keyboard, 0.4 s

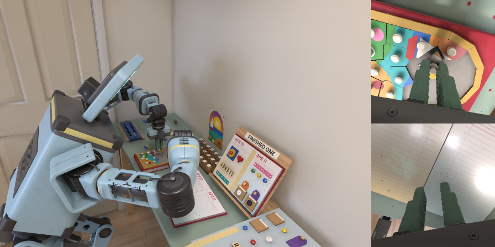R -6 687 885, 0 100 0, 83 0 -55, 21. L -134 708 1200, 0 100 -1, 89 1 45, 11. Base. Camera 769, 0 42 91, 100 -1 0

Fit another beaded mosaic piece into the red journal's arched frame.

L> a1 f10 i1 x3
